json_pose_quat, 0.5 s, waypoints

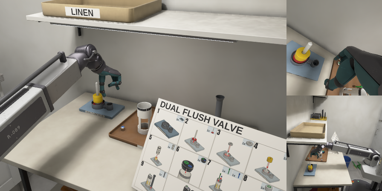R 724 292 135, 2 -10 -99, 98 17 1, 44, tips 15 4 122, 15 90 122, 7 36 86, -9 32 78, -19 32 70. Base. Camera 119 -657 661, 57 69 -44, 76 -65 -1
{"arm": {"position": [0.724, 0.292, 0.135], "rotation": [0.042, 0.642, 0.765, -0.031], "gripper": 0.044, "thumb": [0.015, 0.004, 0.122], "index": [0.015, 0.090, 0.122], "middle": [0.007, 0.036, 0.086], "ring": [-0.009, 0.032, 0.078], "little": [-0.019, 0.032, 0.070]}, "base": [0.000, 0.000, 0.000]}

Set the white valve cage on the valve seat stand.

{"arm": {"position": [0.735, 0.170, 0.180], "rotation": [0.291, 0.596, 0.707, -0.244], "little": [-0.018, 0.032, 0.070]}}
